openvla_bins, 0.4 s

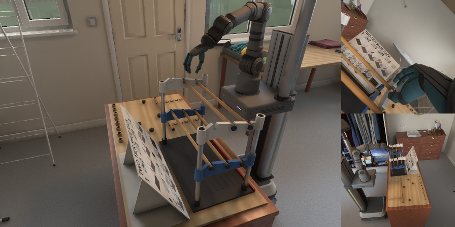R 95 -182 918, -13 90 42, -92 5 -38, 23, tips 13 21 105, 20 57 105, 5 57 105. Base. Camera 704, -2 -86 -51

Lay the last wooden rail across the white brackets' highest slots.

100 105 195 129 128 130 75 128 128 128 128 128 128 128 128 128 128 128 128
